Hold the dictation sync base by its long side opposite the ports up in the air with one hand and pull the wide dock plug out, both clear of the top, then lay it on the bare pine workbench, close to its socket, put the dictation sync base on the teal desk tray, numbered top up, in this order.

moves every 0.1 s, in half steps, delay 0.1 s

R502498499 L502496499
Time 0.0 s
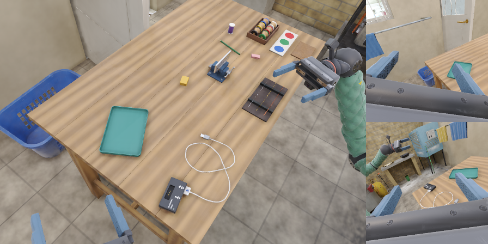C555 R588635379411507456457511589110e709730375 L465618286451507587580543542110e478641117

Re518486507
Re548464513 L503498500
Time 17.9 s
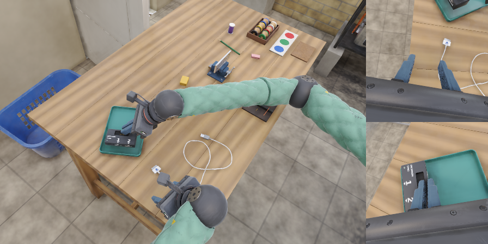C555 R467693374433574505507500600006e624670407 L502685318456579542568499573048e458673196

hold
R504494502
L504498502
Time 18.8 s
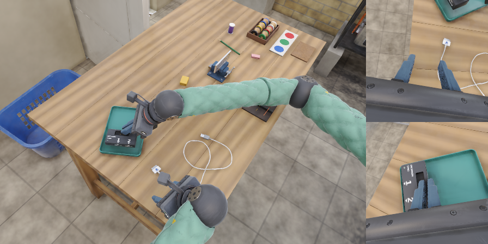C555 R468695374433574505507500600006e625671407 L502685318456579542568499573048e458673196

R503522500 L503496500
R502516499
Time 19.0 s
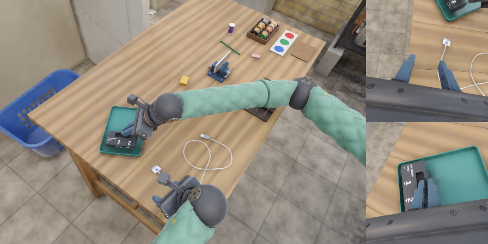C555 R467698374433574505507500600006e625672406 L502685318456579542568499573048e458673196

R502508499
hold
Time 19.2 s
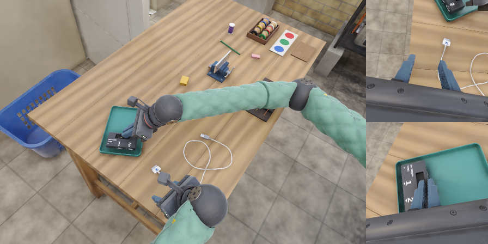C555 R467699374433574505507500600006e625673406 L502685318456579542568499573048e458673196

hold
R503498500500500500510
R503498500501500502507
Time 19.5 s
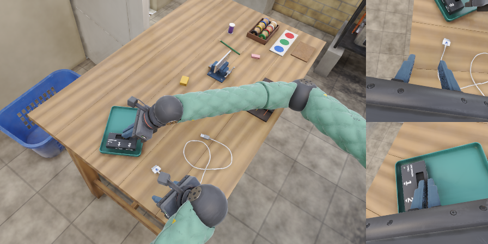C555 R467700374433574505507500600006e625673406 L502685318456579542568499573048e458673196

hold
hold
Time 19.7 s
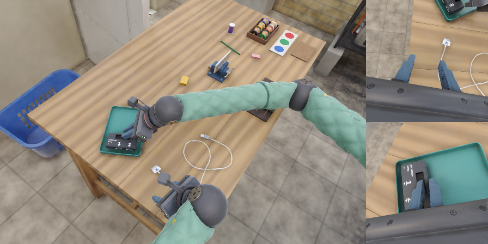C555 R467700374432574505507500600016e625673406 L502685318456579542568499573048e458673196

R503494500
R504482499
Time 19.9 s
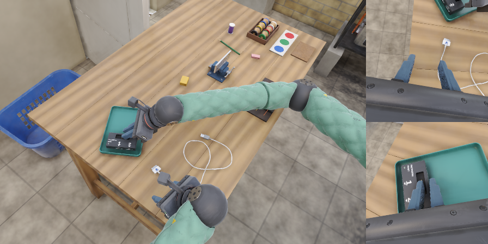C555 R467700374432573505507500600013e625673406 L502685318456579542568499573048e458673196

R509466498
R513456497
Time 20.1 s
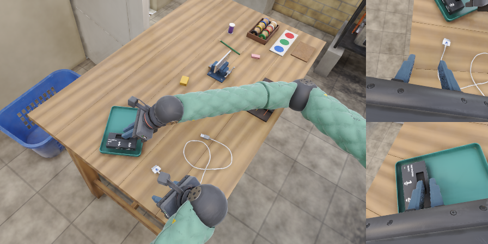C555 R468698374432573505507500600013e625672407 L502685319456579542568499573048e458673196

R519450498e502478506
R529442498e507472509
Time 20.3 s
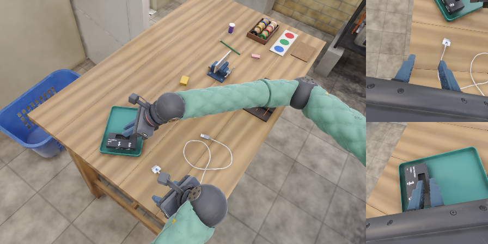C555 R469693374432573505507500600013e626670408 L502685318456579542568499573048e458673196

R539430498
R543430497
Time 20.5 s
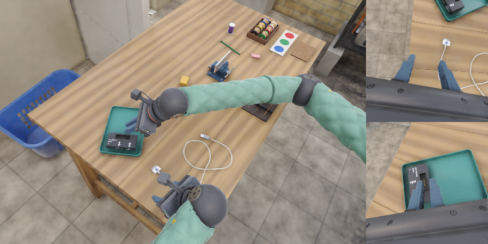C555 R472686374432573505507499600013e629666409 L502685318456579542568499573048e458673196

R540434497
R530448497
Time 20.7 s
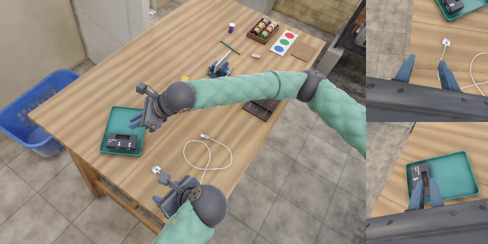C555 R476681374432573505507500600013e630664410 L502685318456579542568499573048e458673196

R520464497
R513482500
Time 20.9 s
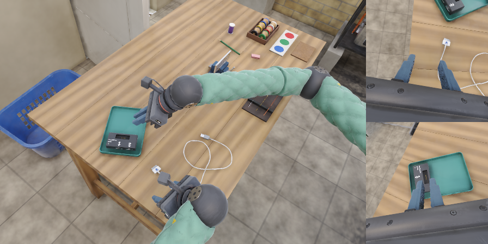C555 R480674373432573505507500600013e633661412 L502685318456579542568499573048e458673196

hold
R502496499
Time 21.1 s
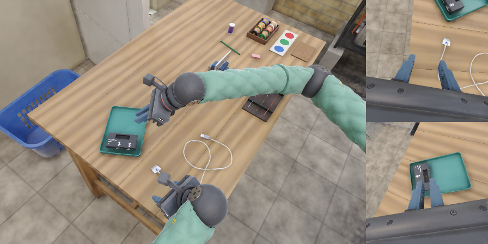C555 R480673373432573505507500600013e633661412 L502685319456579542568499573048e458673196

hold
hold
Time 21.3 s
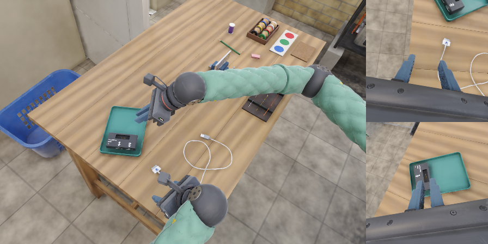C555 R480673373432573505507500600013e633661412 L502685319456579542568499573048e458673196

hold
hold
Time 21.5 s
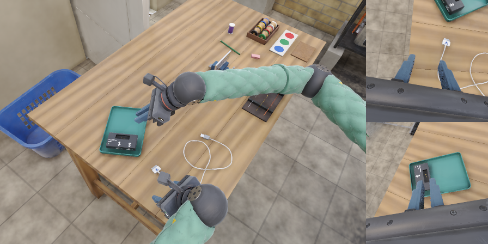C555 R480673373432573505507500600013e633661412 L502685319456579542568499573048e458673196

hold
hold
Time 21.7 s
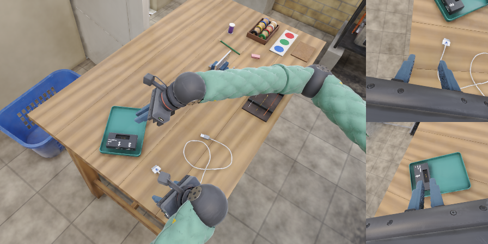C555 R480673373432573505507500600013e633661412 L502685319456579542568499573048e458673196

hold
hold
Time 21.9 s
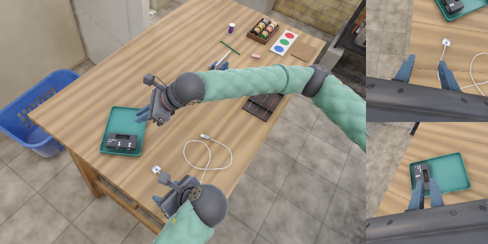C555 R480673373432573505507500600013e633661412 L502685319456579542568499573048e458673196

done
